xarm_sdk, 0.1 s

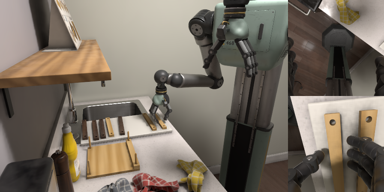R 261 -339 964, 1 0 -100, 87 -50 1, 36, tips 0 -28 145, 23 26 147, 0 26 147, -23 26 147. L 406 63 1327, 0 0 -100, 0 -100 0, 126, tips 0 76 145, 23 -74 147, 0 -74 147, -23 -74 147. Base. Camera 1057 343 1465, -66 -67 -33, -71 70 -1
right.set_servo_cartesian([260.8, -339.2, 963.7, 179.6, -0.5, 60.3])
right.set_gripper_position(245)
right.move_thumb(0.0, -28.2, 144.9)
right.move_index(23.0, 25.8, 146.7)
right.move_middle(0.0, 25.8, 146.6)
right.move_ring(-23.0, 25.7, 146.6)
left.set_servo_cartesian([406.1, 63.4, 1326.8, -179.9, 0.2, 0.0])
left.set_gripper_position(850)
left.move_thumb(0.0, 75.8, 144.9)
left.move_index(23.0, -74.1, 146.5)
left.move_middle(0.0, -74.1, 146.5)
left.move_ring(-23.0, -74.1, 146.5)
base.move(0.0, 0.0, 0.0)

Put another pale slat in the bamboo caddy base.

right.set_servo_cartesian([261.0, -338.8, 962.1, 179.6, -0.5, 60.3])
right.set_gripper_position(244)
right.move_thumb(0.0, -28.0, 144.9)
right.move_index(23.0, 26.3, 146.6)
right.move_middle(0.0, 26.3, 146.6)
right.move_ring(-23.0, 26.2, 146.5)
left.set_servo_cartesian([405.7, 63.3, 1327.0, -179.9, 0.1, 0.0])
base.move(-0.1, 0.2, 0.0)
